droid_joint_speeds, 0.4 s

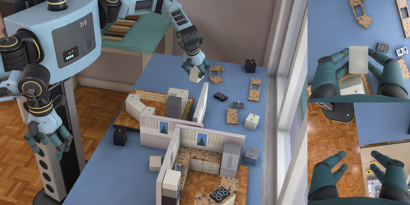R joints 84 96 -72 133 99 -98 28, 327 -350 227, 0 0 -100, 99 16 0, 56, tips 19 -36 131, 19 36 131, -19 36 131, -19 -36 131. L joints 66 75 -76 118 -118 101 42, 405 399 124, 1 42 -91, 100 -1 0, 34, tips 19 24 130, 19 -25 131, -19 -25 131, -19 25 131. Torso joints 703. Base. Camera 950 -786 894, -44 68 -59, 84 54 0

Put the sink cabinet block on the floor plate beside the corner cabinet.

[0.00, 0.01, 0.00, 0.00, 0.00, 0.00, 0.00, 0.50, 0.000, 0.000, 0.000, 0.000, 0.000, 0.000, 0.000, 0.000, 0.000, 0.000, 0.000, 0.000, 0.47, -0.30, -0.28, -0.32, 0.85, 0.34, 1.71, 0.83, 0.000, 0.000, 0.000, 0.000, 0.000, 0.000, 0.000, 0.000, 0.000, 0.000, 0.000, 0.000, -0.001, 0.000, 0.000, 0.000]
